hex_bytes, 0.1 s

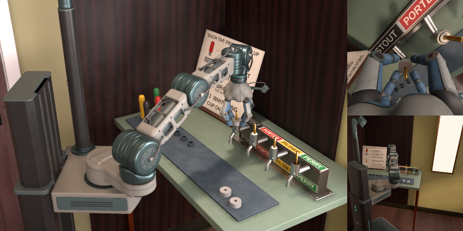R 221 878 1637, 0 100 0, -85 0 -53, 45, tips 0 -32 158, 31 0 157, 0 32 157, -32 0 157. Base. Camera 1011, -1 46 89, 100 2 0

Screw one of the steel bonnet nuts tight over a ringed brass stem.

7FF7FC7FB801806619B83800800800800800800800800800800800800800800800
